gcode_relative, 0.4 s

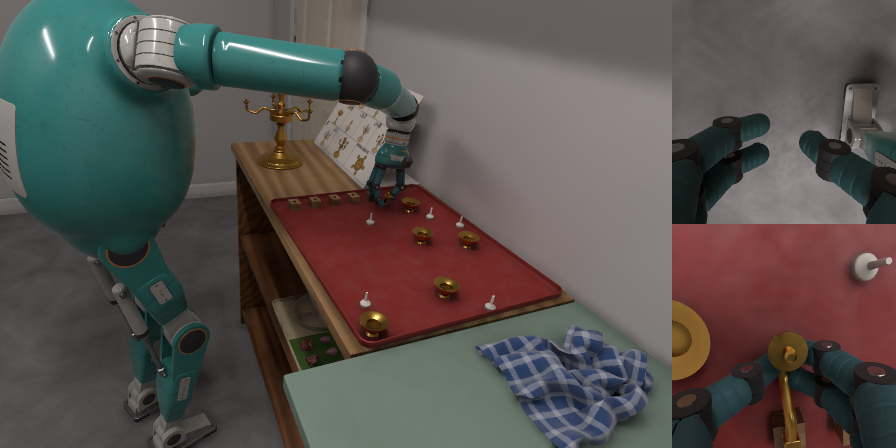R 480 -406 851, -19 -6 -98, -92 37 15, 3, tips 0 -11 145, 12 9 147, -12 10 146. L 130 330 427, 1 0 -100, 0 -100 0, 20, tips 0 19 146, 12 -18 147, -12 -18 147. Base. Camera -337 -1010 1314, 64 60 -48, 71 -70 8

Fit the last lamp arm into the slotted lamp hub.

T1 G91 G1 X-0.1 Y0.1 Z6.8 A0.0 B0.0 C0.0 S0.0
T1 M100 (thumb) 0.0 1.1 -1.2
T1 M100 (index) 0.0 -1.6 -0.8
T1 M100 (middle) 0.0 -1.8 -0.4
T2 G91 G1 X0.0 Y0.0 Z0.0 A0.0 B0.0 C0.0 S20.3
